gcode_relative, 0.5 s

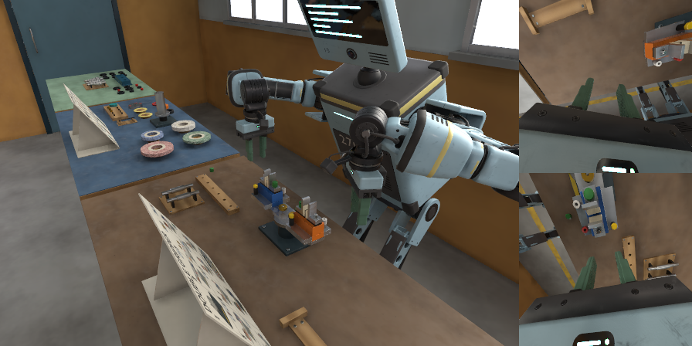R 451 -115 213, 0 -1 -100, 100 1 0, 35. L 433 319 229, 1 0 -100, -48 -88 -1, 43. Base. Camera 961 802 701, -44 -77 -47, -86 51 -3

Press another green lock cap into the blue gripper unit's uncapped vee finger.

T1 G91 G1 X5.5 Y-115.5 Z-29.5
